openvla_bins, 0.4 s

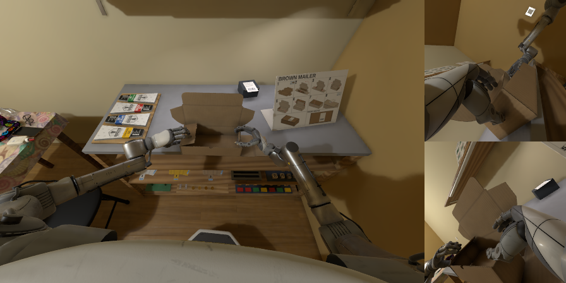R 127 -23 750, -99 4 13, 1 -92 39, 52, tips 14 22 134, 24 90 135, 7 90 135, -10 92 131. L -145 -12 757, 65 -5 76, -66 46 59, 65, tips 12 -10 134, 25 -91 135, 7 -91 135, -11 -91 131. Base. Head 5 53. Camera 1492, 0 -60 -80

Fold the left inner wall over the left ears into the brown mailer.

128 128 128 128 128 128 150 128 128 128 128 128 128 128 128 128 128 128 128 132 132 134 116 95 168 143 129 124 128 128 126 127 128 133 128 128 133 128 128 128 128 128 128
